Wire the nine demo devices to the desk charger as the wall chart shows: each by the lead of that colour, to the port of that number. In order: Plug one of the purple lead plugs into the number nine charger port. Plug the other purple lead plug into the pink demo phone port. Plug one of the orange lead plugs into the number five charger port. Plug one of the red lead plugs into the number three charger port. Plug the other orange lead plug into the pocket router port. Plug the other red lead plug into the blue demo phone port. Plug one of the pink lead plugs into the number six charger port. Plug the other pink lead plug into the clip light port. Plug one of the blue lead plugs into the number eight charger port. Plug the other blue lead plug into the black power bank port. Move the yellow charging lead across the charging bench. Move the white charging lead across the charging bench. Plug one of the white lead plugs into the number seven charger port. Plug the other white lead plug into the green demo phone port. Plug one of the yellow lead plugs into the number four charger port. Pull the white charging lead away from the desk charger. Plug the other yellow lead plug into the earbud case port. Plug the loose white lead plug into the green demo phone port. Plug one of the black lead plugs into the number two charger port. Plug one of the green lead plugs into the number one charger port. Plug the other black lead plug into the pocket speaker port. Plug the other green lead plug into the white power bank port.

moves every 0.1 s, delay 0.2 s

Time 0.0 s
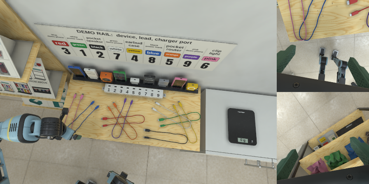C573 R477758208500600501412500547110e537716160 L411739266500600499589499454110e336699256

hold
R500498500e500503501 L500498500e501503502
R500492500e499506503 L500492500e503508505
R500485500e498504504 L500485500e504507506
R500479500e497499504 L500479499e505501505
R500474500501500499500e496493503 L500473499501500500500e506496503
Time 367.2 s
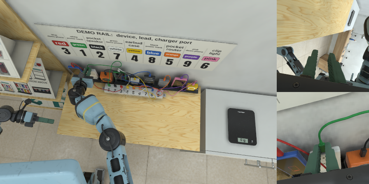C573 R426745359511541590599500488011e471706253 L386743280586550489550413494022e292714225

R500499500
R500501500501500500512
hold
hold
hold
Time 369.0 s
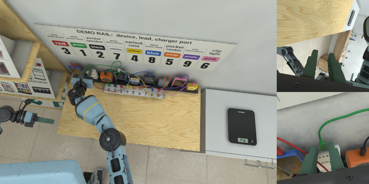C573 R425745356511541591599500488023e473706254 L386743280586550489550413494022e292714224

R518490460500502500500
R533492462e546486501
R544495466499502500517e551487498
R550496470499503500500e552490494
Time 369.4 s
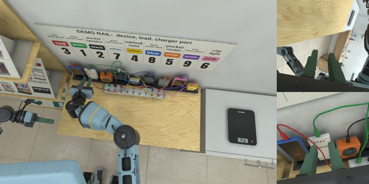C573 R430740337513540591599500486023e495699256 L386743280586550489550413494022e292714224

R551499472500503500500e551493490
R552497472500503500500e550492487
R552498472499503500500e550494483
R552498472e547494480
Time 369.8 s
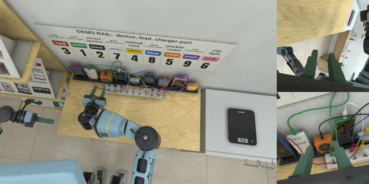C573 R449738325515540590599500484040e512696253 L386743280586550489550413494022e292714224

R552497472500503500500
R551498472500503500500
R548497474500502500500
R542498478500502500500
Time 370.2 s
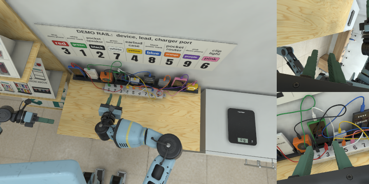C573 R471737313518541590598500480040e533693245 L386743280586550489550413494022e292714224

R534499482500502500500
R524499487
R515499492500501500500
hold
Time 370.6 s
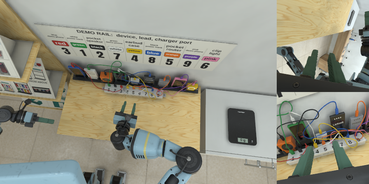C573 R491736302520541589597500477040e551692230 L386743280586550489550413494022e292714224

hold
hold
hold
hold
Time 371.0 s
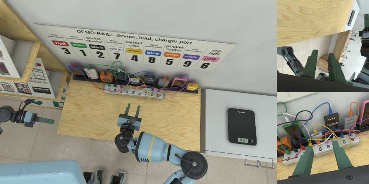C573 R493736300521540589597501477040e553692228 L386743280586550489550413494022e292714224

hold
hold
hold
hold
